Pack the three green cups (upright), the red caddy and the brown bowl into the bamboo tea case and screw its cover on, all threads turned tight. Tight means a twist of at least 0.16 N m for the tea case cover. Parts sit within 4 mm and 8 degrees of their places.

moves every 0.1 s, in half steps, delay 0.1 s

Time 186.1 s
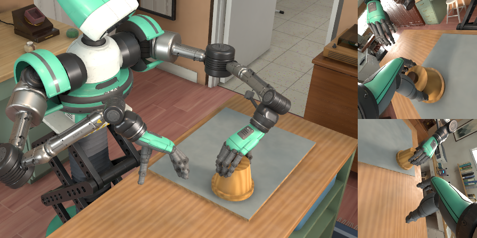C534 R495710498510594467596500528094t515492624i521598627m504602625r488602622l473600604e401710500 L547727532500600500589500546084t516502625i521403626m504403626r488408622l472406608e544688612

Lt500501500i500499500m500499500r500499500l500499499
Lt500502500i500499500m500499500r500498500l500496498
L513508491t500502500i500499500m500499500r500498500l500495498
Lt500504499i500499500m500496500r500495500l499493497
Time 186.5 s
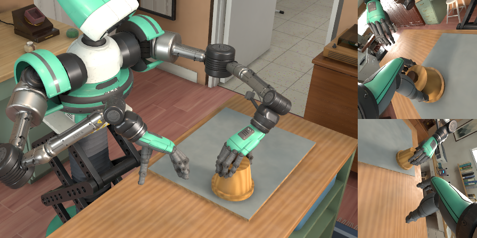C534 R495710497510594467596500528094t515492624i521598627m504602625r488602622l473600604e401710500 L548728532500600500589500546090t516504625i521399625m504399625r488406622l473408608e544688612

Lt499504499i500498500m500496500r500491500l499492497
Lt499504499i500498500m500496500r500492500l499492496
Lt499503499m500499500r500494500l499493496
L509504491500498500500i499501500l500496498
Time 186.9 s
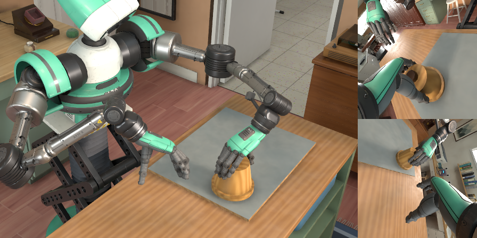C534 R495710497510594467596500528094t515492624i521598627m504602625r488602622l473600604e401710500 L548728532500600500589500546096t515509624i521394624m504395625r488397622l472399604e544688612

L507496492500480500500t500501500
L506488495503456501500t500501500e541478587
L505486497503430501500i499501500l500501501e546470611
L504490498501414502500e542466620
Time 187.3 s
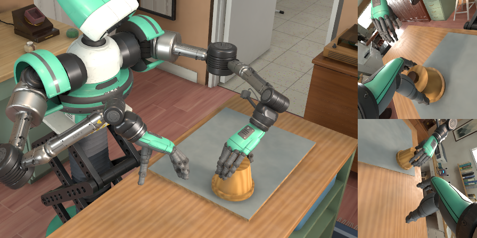C534 R495710497510594467596500528094t515492624i521598627m504602625r488602622l473600604e401710500 L548727532501600500581499559096t515510624i521396625m504395625r488395622l472396602e546687618

L503496496498406501500e531460612
L502498495498404501500
L499500494499404503500i500498499
L501502493499406503500i500496499
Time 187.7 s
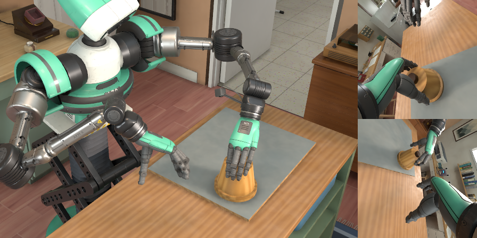C534 R495710497510594467596500528094t515492624i521598627m504602625r488602622l473600604e401710500 L548725532501600501520499598096t515511624i521399626m504395625r488395622l472397603e552679635

L504504494498408501500e494438528
L504504494501406502500i499496499e492456506
L503504492501402502500
L504504491501396502500
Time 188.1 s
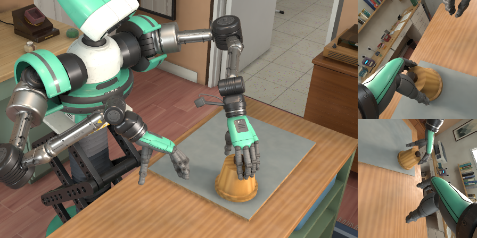C534 R495710497510594467596500528094t515492624i521598627m504602625r488602622l473600604e401710499 L547725532500600500454499589096t515511624i521394624m504394625r488395622l472397603e550673633

L505502493500390500500
L505504493503386501500i500502500m500502500e465466430
L505506493503384501500i500503501e455466419
L504508494503388501500m500502500e449476420
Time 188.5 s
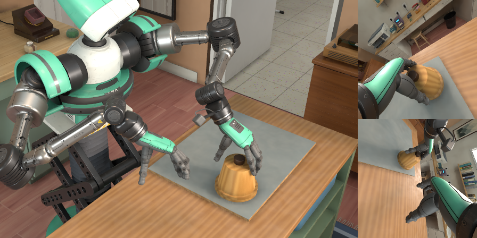C534 R495710497510594467596500528094t515492624i521598627m504602625r488602622l473600604e401710500 L548725531500600499404500529096t515511624i521394624m504395625r488395622l472397603e543669616

L504510494503394501500i500502501e451492428
L504512494504408503500e457502441
L504514494504424503500i500503500m500499500e466506459
L502512495503452501500
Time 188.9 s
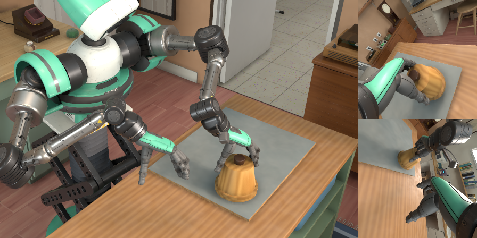C534 R495710497510594467596500528094t515492624i521598627m504602625r488602622l473600604e401710500 L549726531500600499407500465096t515510624i521395624m504396625r488395622l472397603e534671603

L501506493i500503500
Li499504501
Li499505502
Li499507502
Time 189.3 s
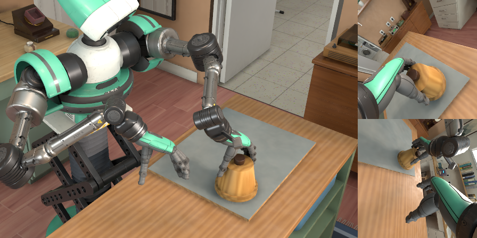C534 R495710497510594467596500528094t515492624i521598627m504602625r488602622l473600604e401710500 L549727531501600500416501446096t515510624i521397624m504395625r488395622l472397603e530674598

Li499509503
L504504491i500509502
L513504485i500510502
L516504483
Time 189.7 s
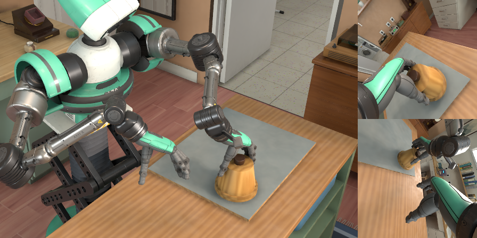C534 R495710498510594467596500528094t515492624i521598627m504602625r488602622l473600604e401710500 L550727531501600500416501446096t515510624i520401626m504395625r488395622l472397603e530674598

L513504485i500507501
Li500506501
Li500506501
hold
